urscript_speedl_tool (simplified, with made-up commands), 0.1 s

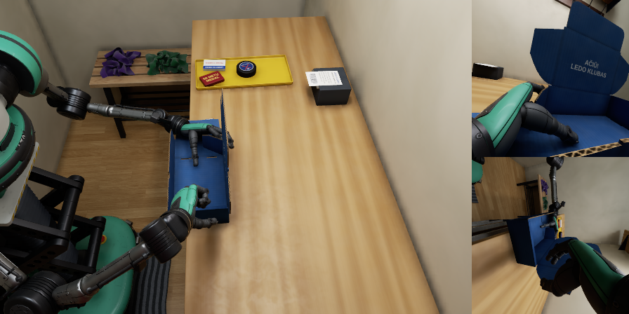R -66 765 455, 63 72 30, -42 -1 91, 38, tips 15 20 124, 24 74 126, 6 73 126, -10 41 64, -22 39 58. L -68 890 734, 45 41 -79, -84 50 -22, 96, tips 38 10 122, 24 -107 124, 6 -106 125, -10 -40 66, -22 -39 60. Base. Camera 1775, 0 78 63, 100 0 0

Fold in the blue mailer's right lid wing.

right: speedl(in_tool([-0.082, -0.060, 0.050, -0.43, -0.41, -0.38]), a=5)
right: rq_move(130)
right: set_thumb([-0.001, -0.021, -0.001])
right: set_index([0.000, 0.016, 0.003])
right: set_middle([0.000, 0.016, 0.003])
right: set_ring([0.000, 0.000, 0.000])
right: set_little([0.000, 0.000, 0.000])
left: speedl(in_tool([0.000, 0.000, 0.000, 0.00, 0.00, 0.00]), a=5)
left: rq_move(0)
left: set_thumb([0.018, 0.000, 0.006])
left: set_index([0.000, 0.000, 0.000])
left: set_middle([0.000, 0.000, 0.000])
left: set_ring([0.000, 0.000, 0.000])
left: set_little([0.000, 0.000, 0.000])
set_base([0.000, 0.000, 0.00])
